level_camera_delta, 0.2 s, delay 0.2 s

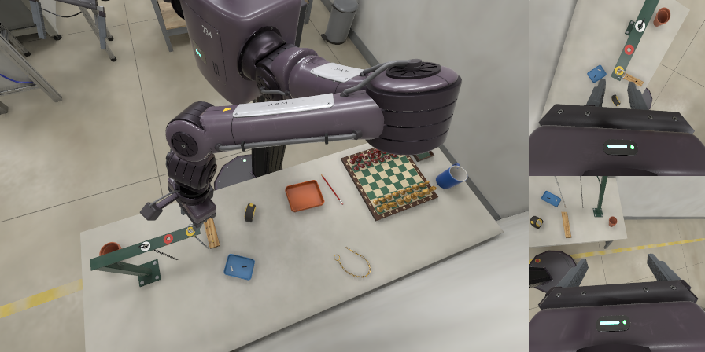R -457 413 566, -17 78 -60, -91 -36 -21, 110. L -156 577 161, -21 96 -17, -65 -1 76, 40. Base. Camera 1025, 3 90 43, 100 -3 0

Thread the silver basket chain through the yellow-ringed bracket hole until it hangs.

R499500499500500500500 L510473498496500504500 B500500500
